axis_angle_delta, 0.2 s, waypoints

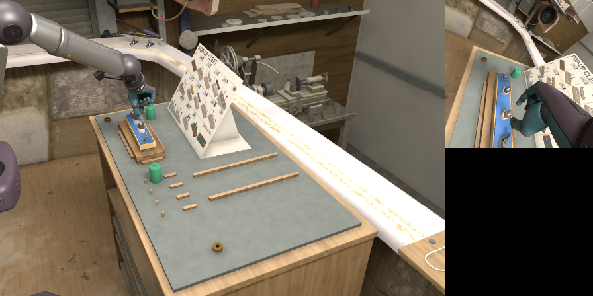R 556 144 147, 0 0 -100, 50 87 0, 15, tips 15 25 124, 15 68 125, 6 43 74, -10 40 66, -21 39 59. Base. Camera 266 -1140 792, 36 77 -52, 91 -42 0

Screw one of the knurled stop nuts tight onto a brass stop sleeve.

position: 0.0 0.0 0.0; gripper: 2.6; thumb: 0.0 -1.0 0.2; index: 0.0 1.0 0.2; middle: 0.0 0.2 1.2; ring: 0.0 0.0 0.0; little: 0.0 0.0 0.0
